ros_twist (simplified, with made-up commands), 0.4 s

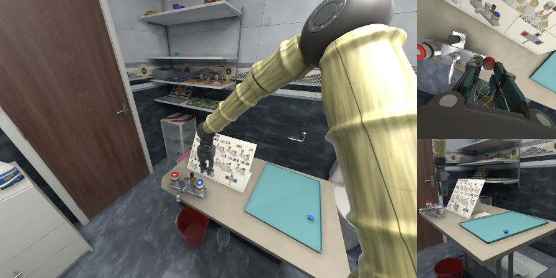R 705 9 181, 1 0 -100, -36 -93 0, 25. Base. Camera 140 0 703, 86 0 -51, 0 -100 0

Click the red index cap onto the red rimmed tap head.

twist: {linear: {x: 0.038, y: 0.280, z: -0.004}, angular: {x: 0.00, y: 0.00, z: 0.00}}
gripper: {position: 0.017}
cmd_vel: {linear: {x: 0.000, y: 0.000}, angular: {z: 0.000}}
